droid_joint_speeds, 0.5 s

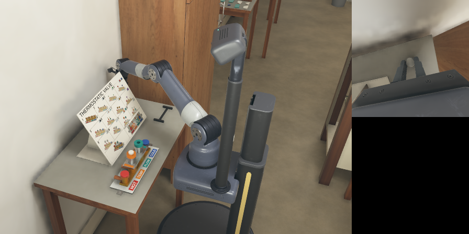R joints 30 70 32 8 66 -33, 680 -327 38, 24 0 -97, 1 -100 0, 22. Torso joints 485. Base. Camera -205 1280 1218, 25 -77 -59, -95 -32 3

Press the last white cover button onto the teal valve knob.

[0.21, -0.64, 0.89, 0.21, -0.09, -0.78, 0.88, 0.000, 0.000, 0.000, 0.000]
